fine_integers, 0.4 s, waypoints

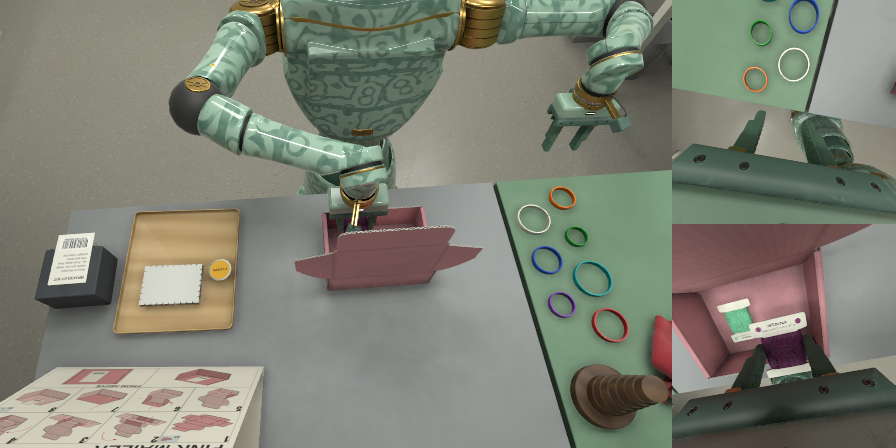R 492 -55 121, 0 1 -100, 1 -100 -1, 51. L 358 399 183, 13 1 -99, -1 -100 -1, 51. Base. Camera 883 -135 911, -44 4 -89, 7 100 2
49238,-5535,12053,-31317,-203,-29,5147,35808,39865,18293,-31283,229,-1967,5069,0,0,0

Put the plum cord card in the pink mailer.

51853,-5533,9203,-31315,-207,-25,4365,35794,39862,18299,-31284,226,-1972,5069,0,13,3
